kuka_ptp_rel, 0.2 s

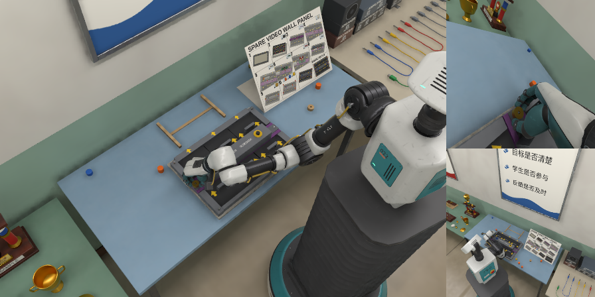R joints 11 16 94 -10 -77 44, 481 -393 54, 0 0 -100, 73 -68 0, 22, tips 15 26 124, 24 64 126, 6 63 126, -10 40 66, -22 39 59. Torso joints 398. Base. Camera 711 329 1367, -24 -51 -82, -90 44 -1

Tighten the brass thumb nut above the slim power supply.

PTP_REL {A1 0.13, A2 -0.15, A3 -0.08, A4 -0.31, A5 -0.31, A6 0.41}
GRIP(20.5)
SET_thumb({thumb_x 0.0, thumb_y 2.1, thumb_z 0.2})
SET_index({index_x 0.1, index_y 2.0, index_z 0.2})
SET_middle({middle_x 0.0, middle_y 4.0, middle_z 0.9})
